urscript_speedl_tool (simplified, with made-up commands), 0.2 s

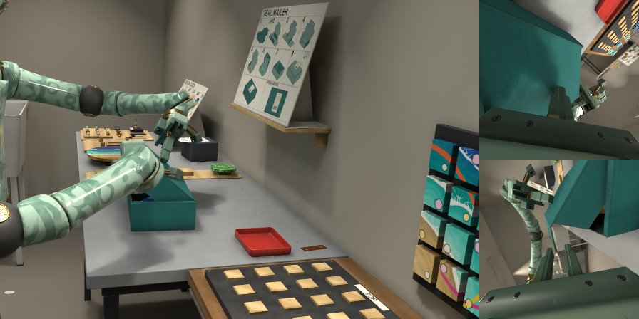R -236 300 1160, -29 21 94, 11 98 -18, 22. L -177 315 1315, -7 58 -81, 47 -70 -54, 0. Base. Camera 468, 1 23 97, 100 -7 0

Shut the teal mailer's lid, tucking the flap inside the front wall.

right: speedl(in_tool([-0.103, -0.054, 0.013, -1.03, -0.35, 0.59]), a=5)
right: rq_move(203)
left: speedl(in_tool([0.000, 0.000, 0.000, 0.00, 0.00, 0.00]), a=5)
left: rq_move(255)
set_base([0.000, 0.000, 0.00])
